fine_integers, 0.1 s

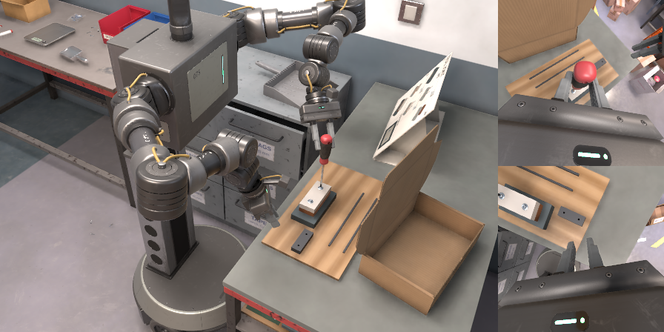R 462 -225 148, 37 22 -90, 53 -85 1, 22. L 501 26 240, 45 -56 -70, -78 -62 -1, 32. Base. Camera 813 -1037 1114, -35 66 -66, 88 47 0
46189,-22459,14798,-28420,-8190,-6413,2218,50069,2585,24039,23602,-11483,10079,3214,0,0,0

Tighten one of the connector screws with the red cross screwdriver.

46229,-22371,14790,-28430,-8194,-6404,2218,50076,2708,23824,22144,-13275,9473,1971,4,0,-3
